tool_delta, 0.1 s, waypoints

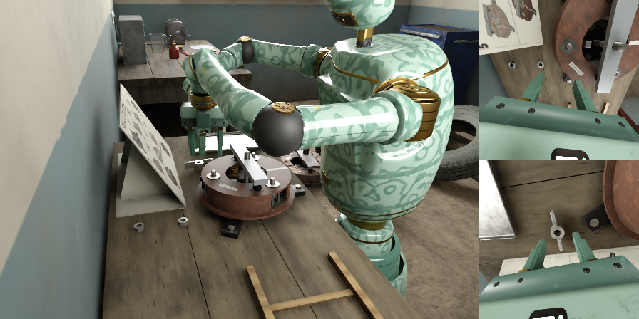R -126 505 1107, 0 100 0, 37 0 -93, 52. L -77 384 830, 1 100 0, 100 -1 0, 56. Base. Camera 582, 1 44 90, 100 -2 0

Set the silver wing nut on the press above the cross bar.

R501500505500500500499 L479474500501499508500 B500500500
